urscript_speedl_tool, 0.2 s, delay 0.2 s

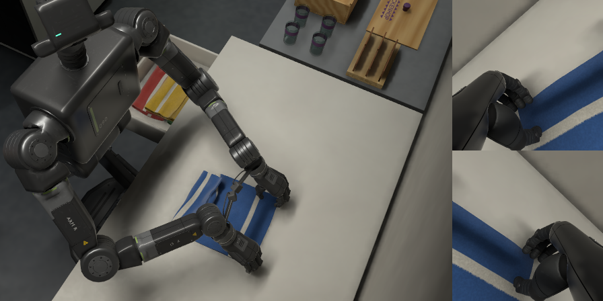R 121 1470 490, 2 100 -1, 91 -2 -42, 38, tips 14 20 124, 21 73 125, 4 73 125, -12 74 122, -27 75 109. L 203 1471 674, 1 100 -1, -91 2 41, 38, tips 15 -20 124, 21 -73 125, 4 -73 125, -13 -73 121, -27 -76 109. Base. Camera 2287, 4 87 50, 100 -4 0

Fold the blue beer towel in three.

speedl(in_tool([0.000, 0.000, 0.000, 0.00, 0.00, 0.00]), a=5) # right
rq_move(187) # right
set_thumb([-0.004, 0.005, 0.000]) # right
set_index([0.000, -0.014, 0.000]) # right
set_middle([0.000, -0.017, 0.000]) # right
set_ring([0.000, -0.018, 0.000]) # right
set_little([0.000, -0.020, 0.000]) # right
speedl(in_tool([0.000, 0.000, 0.000, 0.00, 0.00, 0.00]), a=5) # left
rq_move(186) # left
set_thumb([-0.001, -0.008, 0.000]) # left
set_index([0.000, 0.016, 0.000]) # left
set_middle([0.000, 0.014, 0.000]) # left
set_ring([0.000, 0.018, 0.000]) # left
set_little([0.000, 0.017, 0.000]) # left
set_base([0.000, 0.000, 0.00])
